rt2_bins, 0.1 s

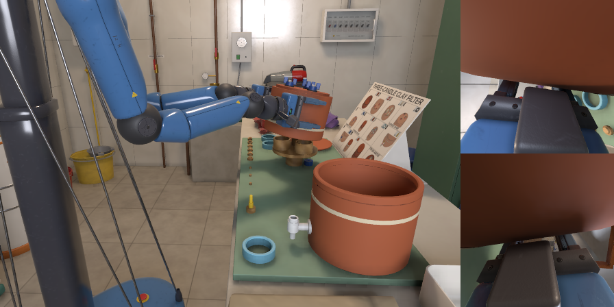R 678 -34 1015, 98 9 -19, 19 2 98, 61. L 650 192 1015, 97 15 -18, -18 -2 -98, 62. Base. Camera 216 -897 1223, 20 92 -33, 98 -22 -1

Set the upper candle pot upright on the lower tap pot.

0 128 128 134 126 141 130 88 129 128 134 127 141 127 87 128 128 128
